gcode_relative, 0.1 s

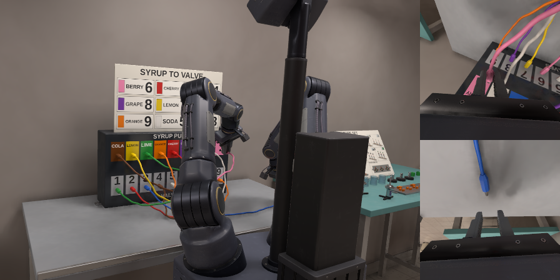R 418 -444 61, 7 -52 -85, 99 13 0, 29. L 553 -205 221, 53 -29 -80, -4 93 -36, 14. Base. Camera -673 622 475, 85 -51 -14, -51 -86 5

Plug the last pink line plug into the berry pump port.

T2 G91 G1 X9.3 Y-6.7 Z-2.4 A-0.1 B0.1 C-0.4 S0.4
